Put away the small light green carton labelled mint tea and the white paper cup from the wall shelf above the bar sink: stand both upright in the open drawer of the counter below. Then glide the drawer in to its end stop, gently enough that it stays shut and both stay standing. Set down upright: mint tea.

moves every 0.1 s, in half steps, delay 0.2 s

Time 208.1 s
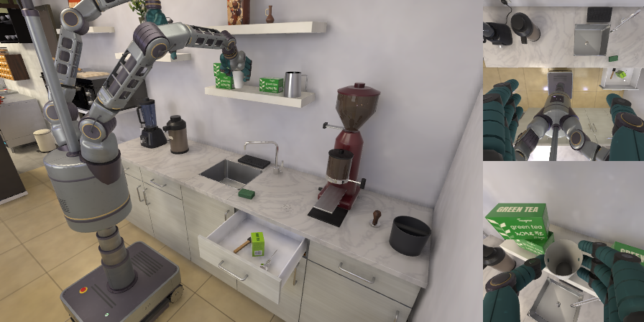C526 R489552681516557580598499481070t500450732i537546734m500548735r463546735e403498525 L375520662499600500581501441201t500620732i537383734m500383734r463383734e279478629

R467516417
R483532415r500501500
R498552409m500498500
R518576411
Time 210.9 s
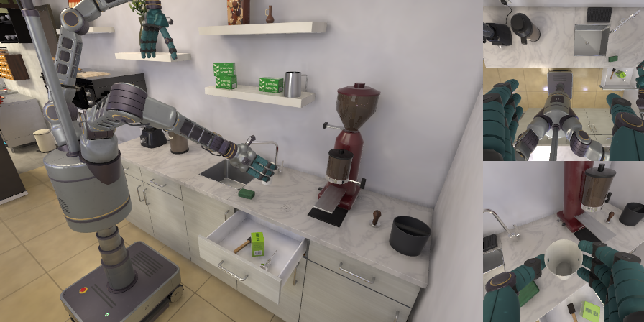C526 R529662550577559526531501405070t500450732i537546734m500548735r463547735e403548457 L375520662499600500581501441201t500620732i537383734m500383734r463383734e279478629

R515544379497556500500e522558496
R513542377497556500500
R515542379499554499500
R513548380499552499500
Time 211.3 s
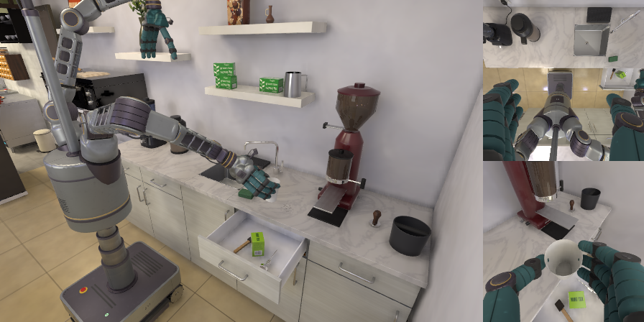C526 R533672524580559496494501400070t500450732i537546734m500548735r463547735e406558455 L375520662500600501581501441201t500620732i537383734m500383734r463383734e279478629

R515556382497548500500e529574507
R513570390497544500500e530588508
R512586403497540500500
R510602423497536497500
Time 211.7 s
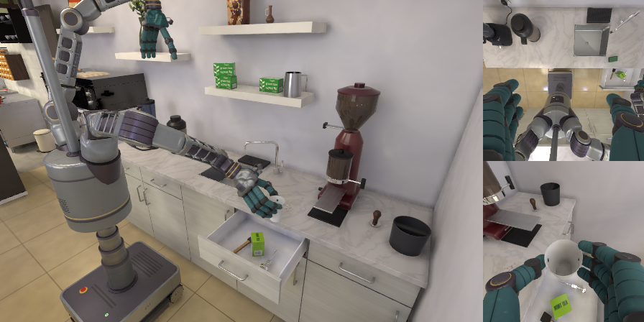C526 R536685499574560470462500408070t500450732i537546734m500548735r463547735e410571455 L375520662500600501581501441201t500620732i537383734m500383734r463383734e279477629

R507616439499534499500e539620535
R502624462499524499500e530620532
R500628479499512499500e520616532 Le513506501
R498626490e511610529
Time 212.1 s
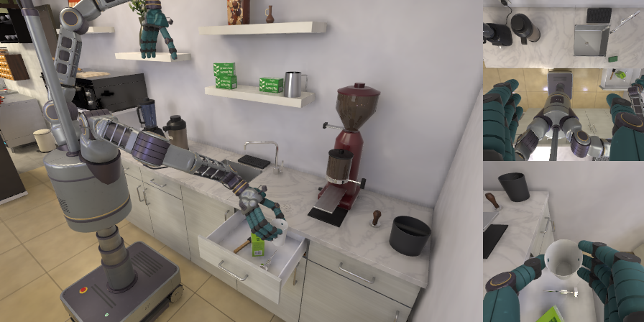C526 R538709486566560454443500418070t500450732i537546734m500548735r463547735e416592460 L376520662500600501581501441201t500620732i537383734m500383734r463383734e279478629

R496620496e507602531
R493608502e504588528
R495584503e501572525
R497556503
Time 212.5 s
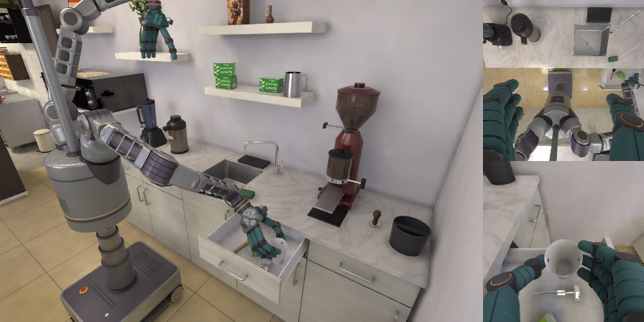C526 R538734484565559452441499419070t500450732i537546734m500548735r463547735e418612466 L375520662500600501581501441201t500620732i537383734m500383734r463383734e279478629

R499536501
R497518500
R499504501
hold
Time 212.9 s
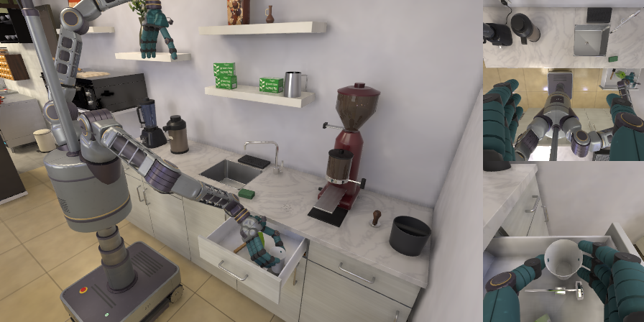C526 R538744484566558452441500419070t500450732i537546734m500548735r463547735e418620469 L375520662500600501581501441201t500620732i537383734m500383734r463383734e279477629

hold
hold
hold
hold
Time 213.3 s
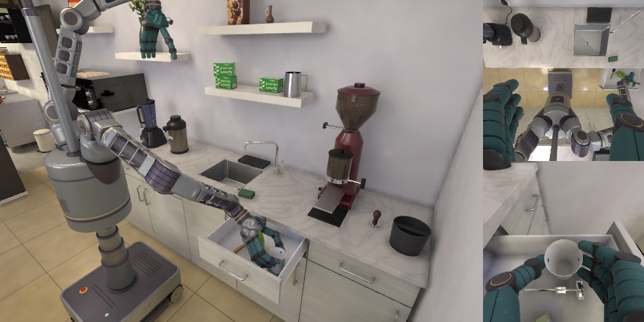C526 R538744484566558453442500419070t500450732i537546734m500548735r463547735e418620469 L375520662500600501581501441201t500620732i537383734m500383734r463383734e279477629

R500494500
hold
hold
hold
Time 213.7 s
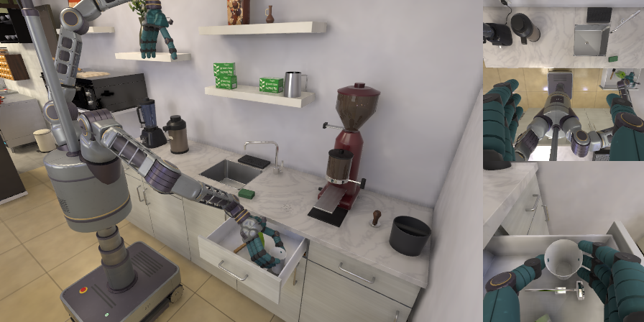C526 R538744484566559453442500419070t500450732i537546734m500548735r463547735e418620469 L375520662499600501581501441201t500620732i537383734m500383734r463383734e279477629

R497502500
R497508500
hold
hold
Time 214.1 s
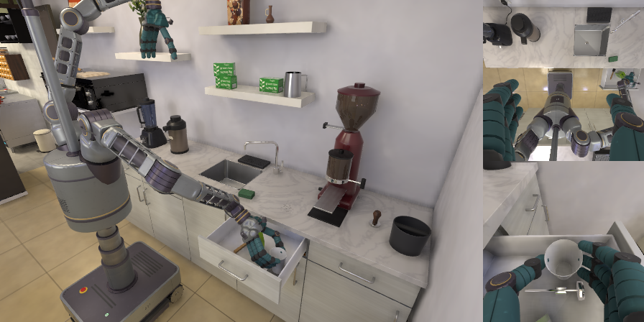C526 R538746484566559453442500419070t500450732i537546734m500548735r463547735e418621469 L375520662500600501581501441201t500620732i537383734m500383734r463383734e279477629

hold
hold
R499496499t500501500m500499500
R497498500t500501500
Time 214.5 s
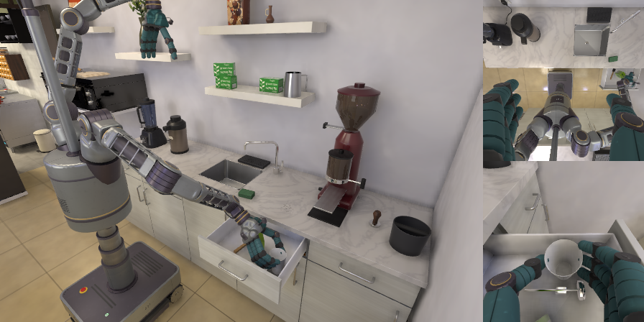C526 R538746484566559453442500419070t500450732i537546734m500548735r463547735e418621470 L375520662499600501581501441201t500620732i537383734m500383734r463383734e279477629

R497496500t500499500i500501500m500501500
Rt500498500i500502500m500501500r500502500
R499492499t500497500i500503500m500503500r500503500
Rt500497500i500503500m500503500r500504500
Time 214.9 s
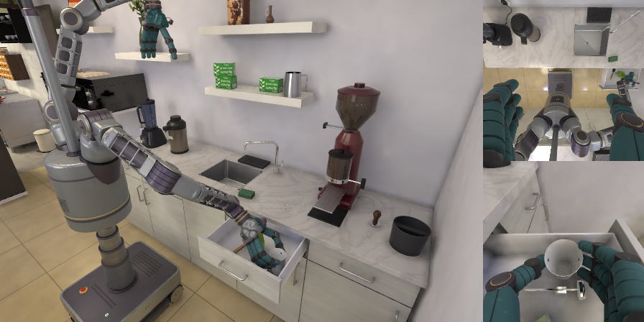C526 R538746484566559453442500419072t500449732i537547734m500549735r463547735e418621470 L376520662499600501581501441201t500620732i537383734m500383734r463383734e279477629

R497490500t500494500i500506500m500506500r500506500
R497488500t500489500i500511500m500510500r500511500
R497478500t500485500i500516500m500514499r500515500
R497466500t500482500i500519500m500517499r500518500
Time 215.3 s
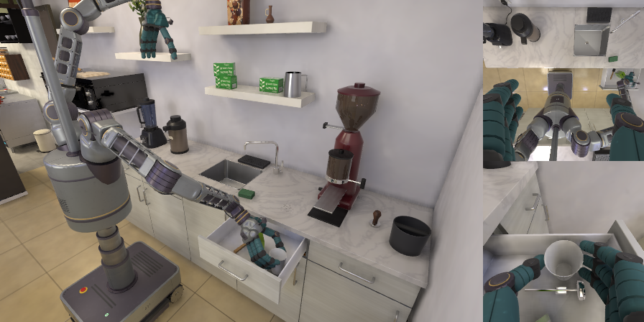C526 R538745484566558453442500419083t500444732i537553734m500555735r463554735e418620469 L375520662499600501581501441201t500620732i537383734m500383734r463383734e279477629

R497438500t500481500i500519500m500518500r500518500e501462484
R499412499t500480500i500519500m500519500r500519500e497444476
R496388496t500481500i500518500m500518500r500518500e496426472
R490378491499498501500e490408467
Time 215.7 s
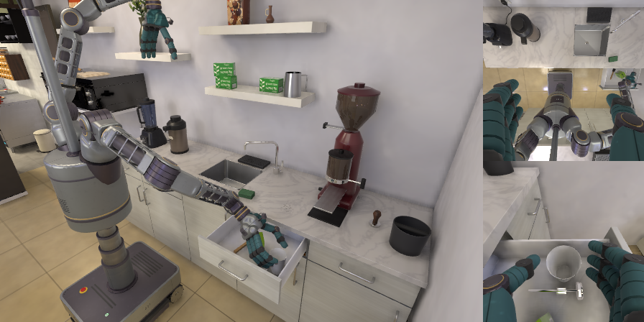C526 R538735485566558453442500419124t500423732i537575735m500576735r463575735e418612466 L376520662499600500581501441201t500620732i537383734m500383734r463383734e279478629

R472386483492478509500e475386453
R452404470484456518500e453362439 Le508502500
R430430456478442521500e434356436
R415452451478438521500e423370439 Le510506501
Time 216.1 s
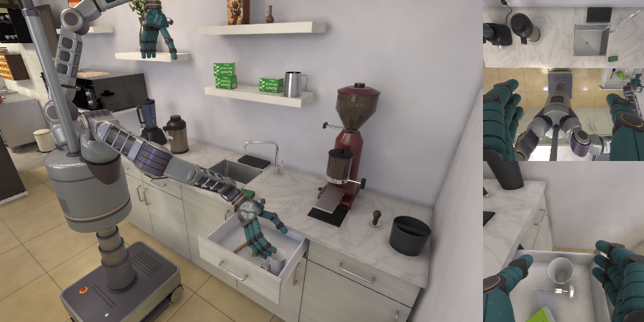C526 R533713482569560460455492411148t500411732i537587735m500587735r463587735e412589456 L376520663499600500581501441201t500620732i537383734m500383734r463383734e279477629

R405474450477438520500e416394444
R405482450478438515500
R404492448478440512500e419426459
R407492448479440508500e419436465
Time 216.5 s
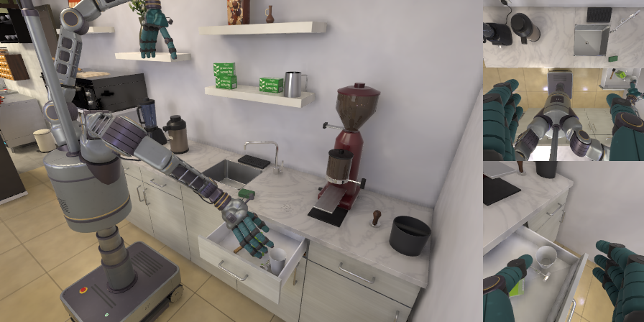C526 R516707473574564480498473404149t500410732i537587734m500588735r463587735e396566444 L375520662499600500581501441201t500620732i537383734m500383734r463383734e279477629

R416494456482448505500
R427496461486456504500
R440494468486462501500e426494463
R444494466487466499500e454484483
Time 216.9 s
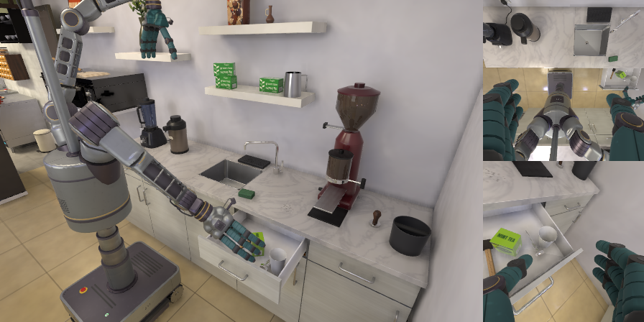C526 R500706465575566499534460415149t500410732i537587734m500588734r463587735e379556437 L375520662499600500581501441201t500620732i537383734m500383734r463383734e279478629

R448496472489468498500e482474500
R450498474490470499500e496476507
R452500476490470499500e499478507
R449502473489470498500e500488506
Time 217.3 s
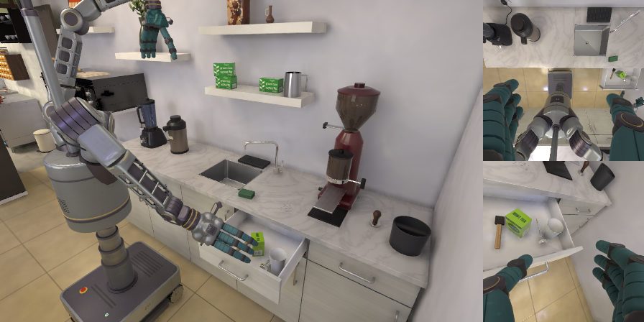C526 R490706460575566510552452429149t500410732i537587734m500588734r463587735e373551435 L376520662499600500581501441201t500620732i537383734m500383734r463383734e279478629

R446508470487466494500e496498499
R443518470487462494500e503512497
R440530471487458491500e521526500
R443554473482450487500e547550505
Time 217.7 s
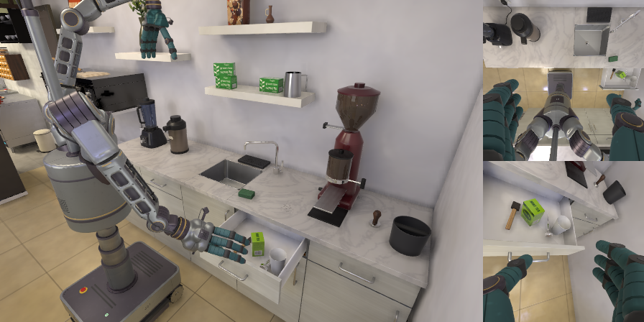C526 R479708455573565522565444449149t500410732i537587734m500588735r463587735e373549436 L375520662499600500581501441201t500620732i537383734m500383734r463383734e279478629

R451580480481444483500e567584506
R470598492479442481500e583614513
R487604499479442478500e583634518
R502604507479444473500e560648514
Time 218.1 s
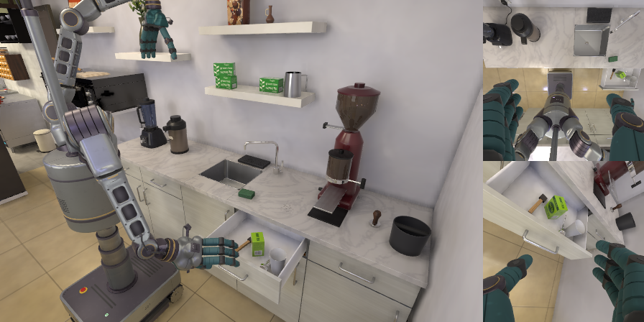C526 R470722451568560542570431484149t500410732i537587734m500588734r463587735e384564437 L375520662500600500581501441201t500620732i537383734m500383734r463383734e279478629

R508602510480448471500e536658511 Le504500498
R508598510483452468500e532658524
R509594508483456468500e539664540
R510582509486464471500e519648539
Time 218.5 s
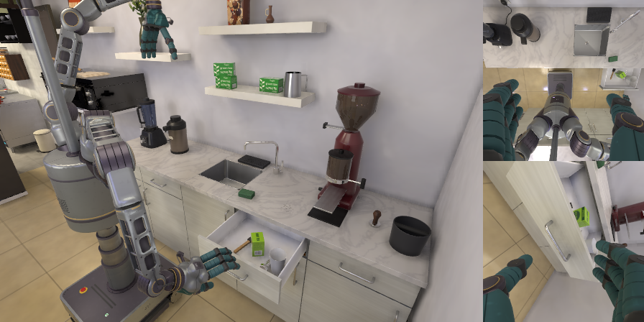C526 R471742453559553561554418519149t500410732i537587734m500588734r463587735e393595440 L375520662499600501581501441201t500620732i537383734m500383734r463383734e279478629

R510574509489470474500e496640534
R507564507489478477500e483628528
R505554507492488485500
R503540505
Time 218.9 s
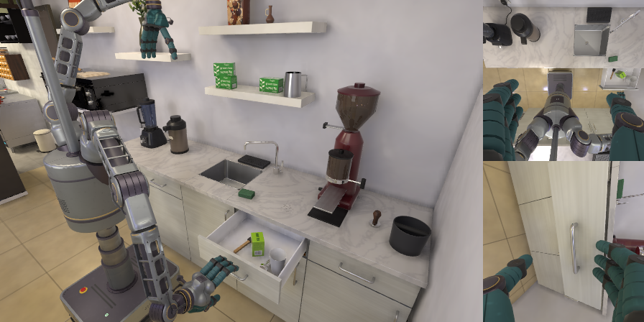C526 R472758456550547573530412536149t500410732i537587734m500588735r463587735e394626448 L376520662499600500581501441201t500620732i537383734m500383734r463383734e279478629

R502520504
R500506500
hold
R499496499
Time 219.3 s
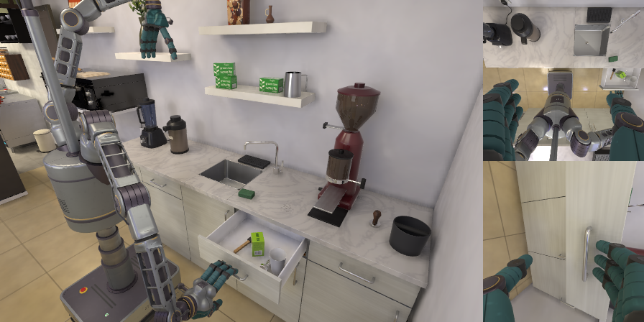C526 R473764457551547573527411538149t500410732i537587734m500588734r463587735e393634450 L375520662499600500581501441201t500620732i537383734m500383734r463383734e279478629

hold
hold
hold
R497498500
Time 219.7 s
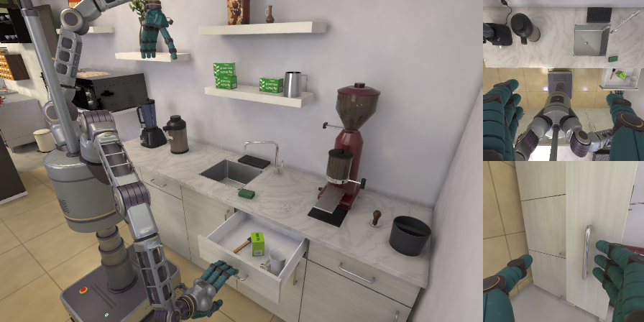C526 R473764456551547572527412538149t500410732i537587734m500588734r463587735e393633450 L375520662499600501581501441201t500620732i537383734m500383734r463383734e279478629

hold
hold
hold
R503498508
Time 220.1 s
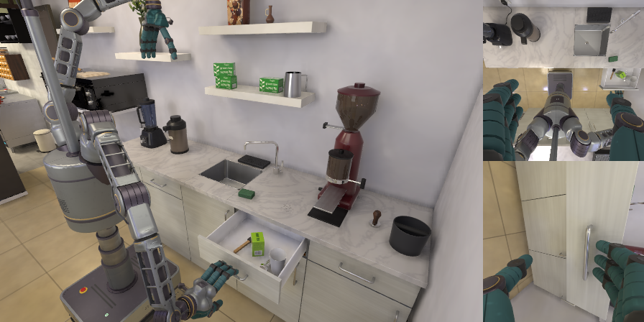C526 R473764456551547572528412538149t500410732i537587734m500588735r463587735e393633450 L375520662499600501581501441201t500620732i537383734m500383734r463383734e279478629

R511498518
R517500526
R518498527
R518498527
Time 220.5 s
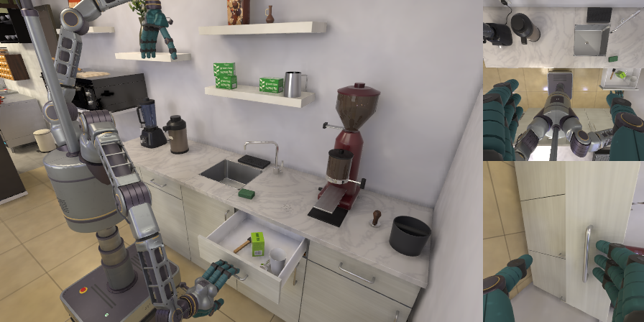C526 R476764459551547572527412538149t500410732i537587734m500588734r463587735e395633451 L375520662500600501581501441201t500620732i537383734m500383734r463383734e279478629

R521496530
R526496540
R532494551
R539494559e528490517
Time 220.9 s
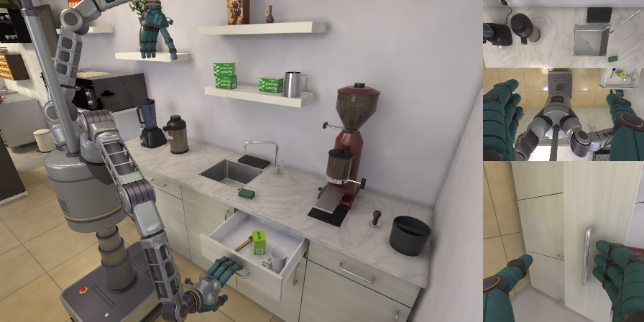C526 R480765466551547572527412538149t500410732i537587734m500588734r463587735e398632453 L375520662500600501581501441201t500620732i537383734m500383734r463383734e279478629

R546496566
R548496570i500501500
R549496571
R549494571
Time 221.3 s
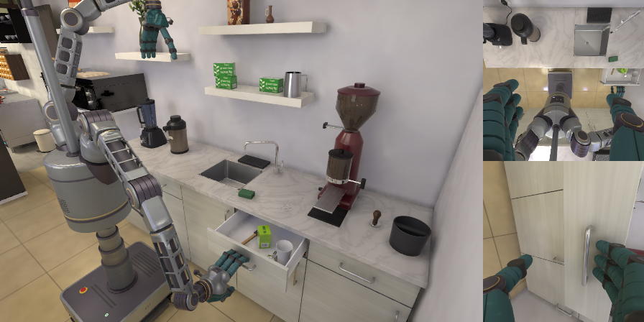C526 R489765479551547572527412538149t500410732i537587734m500588734r463587735e404629458 L375520662499600501581501441201t500620732i537383734m500383734r463383734e279478629

R548494570
R549494571e529498531
R549496571e526502531
R549496571
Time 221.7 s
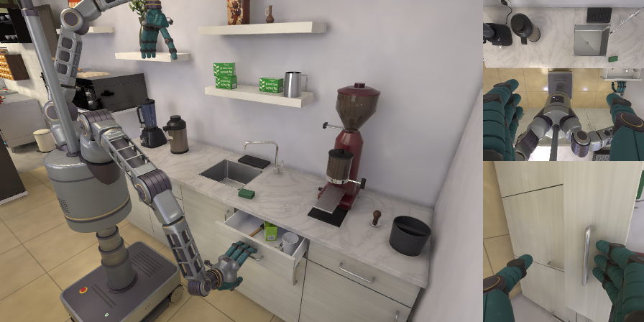C526 R500765493551547572527412538149t500410732i537588734m500588734r463587735e411627464 L376520662499600501581501441201t500620732i537383734m500383734r463383734e279478629

R548496570
R549494571
R549494571
R546494568r500501499
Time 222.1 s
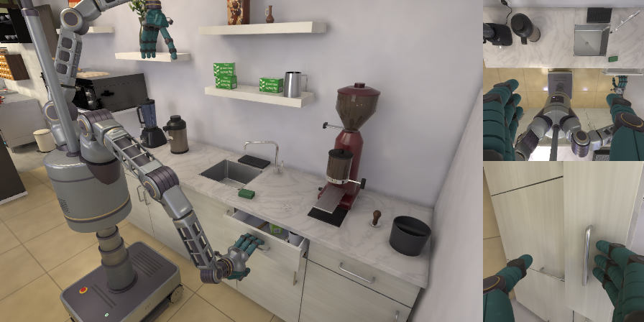C526 R510765508551547572527412538149t500410732i537588735m500588734r463587735e417627471 L375520662500600501581501441201t500620732i537383734m500383734r463383734e279478629

R542496562e519510533
R534496552
R528496544
R522494533r500500501
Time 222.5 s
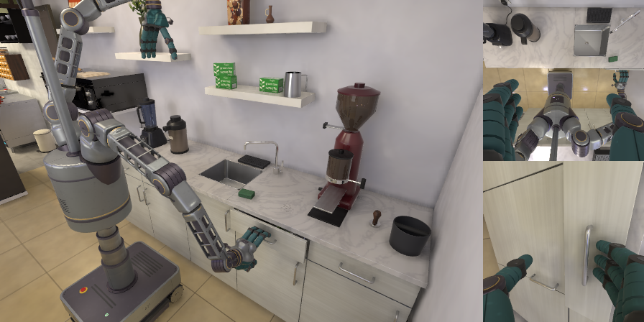C526 R520765521551547572528412538149t500410732i537588735m500588734r463588734e421628478 L375520662499600501581501441201t500620732i537383734m500383734r463383734e279478629

R515494525
R511494515
R506494511
R503496505
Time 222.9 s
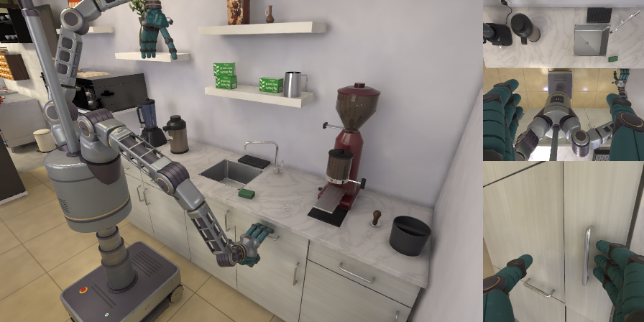C526 R524765526551547572527412538149t500410732i537588735m500588734r463588735e423629481 L375520662499600501581501441201t500620732i537383734m500383734r463383734e279478629

R502496504
R502496504
R500494506
R500494506r500500499
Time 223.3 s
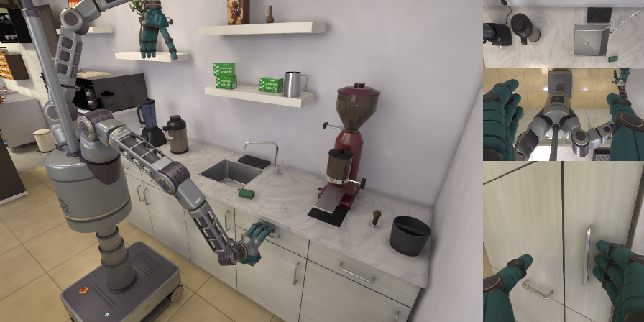C526 R525765527551547572527412538149t500410732i537588735m500588734r463588735e424629482 L375520662500600501581501441201t500620732i537383734m500383734r463383734e279478629

R502496507
R502496507
R502496507r500501500
R502496507
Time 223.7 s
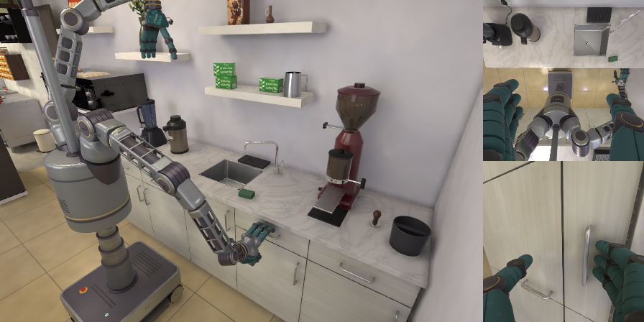C526 R525765528551546572527411537149t500410732i537587734m500587734r463587734e424630482 L375520662499600501581501441201t500620732i537383734m500383734r463383734e279478629

hold
Ri500502500
Rm500502500
R500494506r500501501
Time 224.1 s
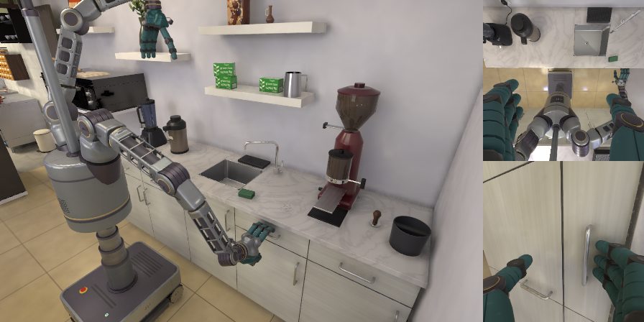C526 R525765528552546573526411537149t500410732i537587735m500587734r463587734e423630482 L375520662500600501581501441201t500620732i537383734m500383734r463383734e279478629

R491490495i500503500
R482482478m500503500
R463472451i500501500m500501500r500501500
R450464430e483460453
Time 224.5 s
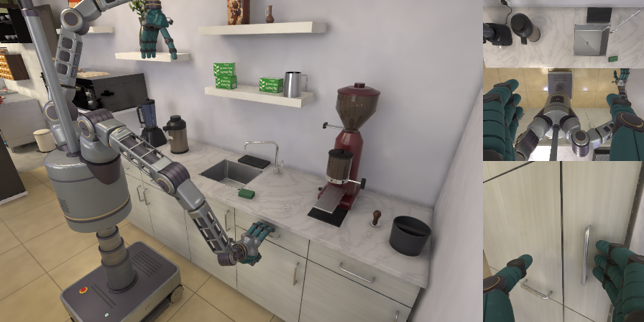C526 R524764526552546572527411538150t500410732i537589735m500588735r463588735e424627481 L376520663499600501581501441201t500620732i537383734m500383734r463383734e279478629

R441460422i500499500m500499500e479460449
R442462424e478472453
R454470440r500499500
R468478458
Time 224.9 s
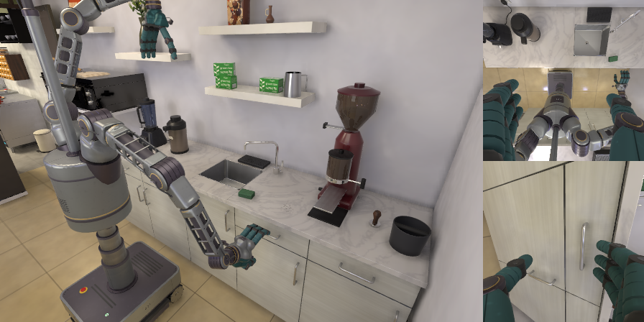C526 R513757512552547571528412539150t500410732i537588735m500588734r463588735e420617470 L375520662500600500581501441201t500620732i537383734m500383734r463383734e279478629

R483486482
hold
hold
hold
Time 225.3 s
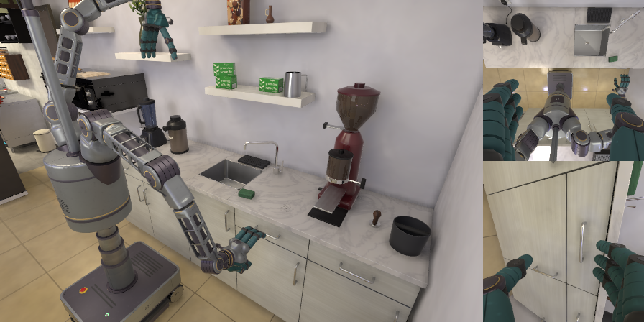C526 R509755506552547571528412538150t500410732i537588735m500588734r463588735e418614467 L376520662499600500581501441201t500620732i537383734m500383734r463383734e279478629

hold
R496496499
R496496499
hold
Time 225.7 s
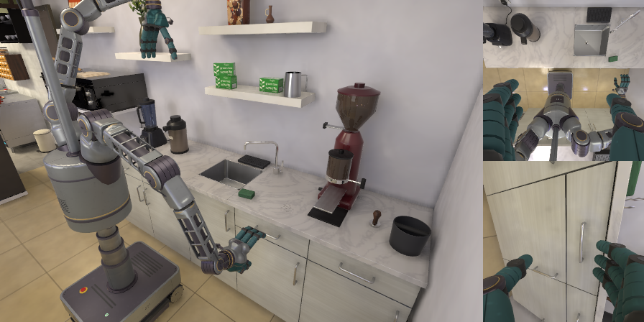C526 R509755506551547572528412538150t500410732i537588735m500588734r463588735e418615467 L375520662499600501581501441201t500620732i537383734m500383734r463383734e279478629

R496494499
hold
hold
hold
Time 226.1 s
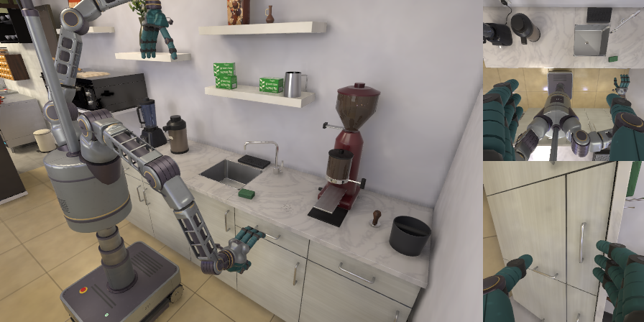C526 R509755506551547572528412538150t500410732i537588735m500588734r463588735e418614467 L375520662499600501581501441201t500620732i537383734m500383734r463383734e279478629

hold
hold
hold
hold
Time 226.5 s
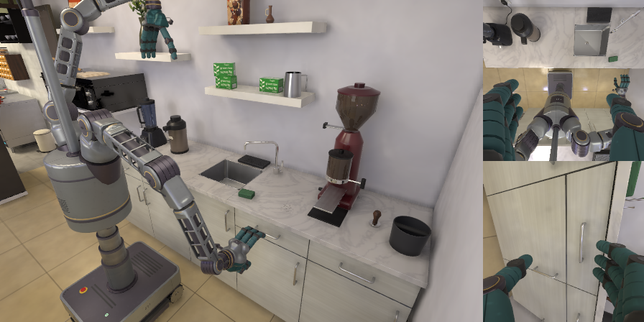C526 R509755506551547572528412538150t500410732i537588735m500588734r463588735e418615467 L375520662499600501581501441201t500620732i537383734m500383734r463383734e279478629

hold
hold
hold
hold
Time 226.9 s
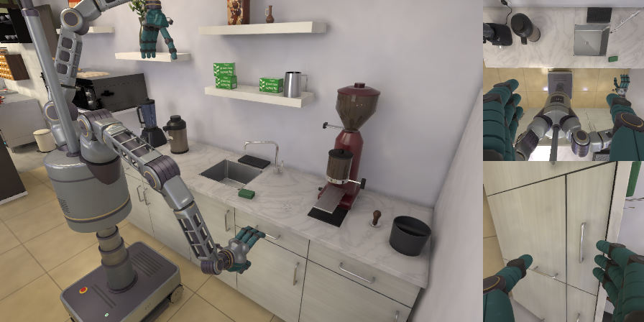C526 R509755506551547572528412538150t500410732i537588735m500588734r463588735e418615467 L375520662499600501581501441201t500620732i537383734m500383734r463383734e279478629

hold
hold
hold
hold
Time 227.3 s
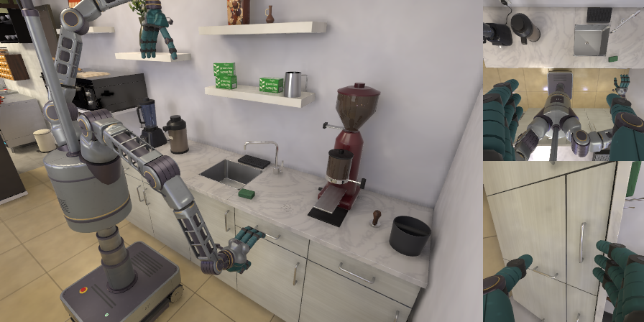C526 R509755506551547572528412538150t500410732i537588735m500588734r463588735e418615467 L375520662499600501581501441201t500620732i537383734m500383734r463383734e279478629

hold
hold
hold
hold
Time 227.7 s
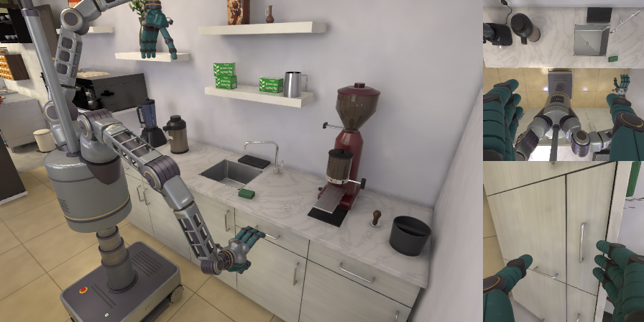C526 R509755506551547572528412538150t500410732i537588735m500588734r463588735e418615467 L375520662499600501581501441201t500620732i537383734m500383734r463383734e279478629

done
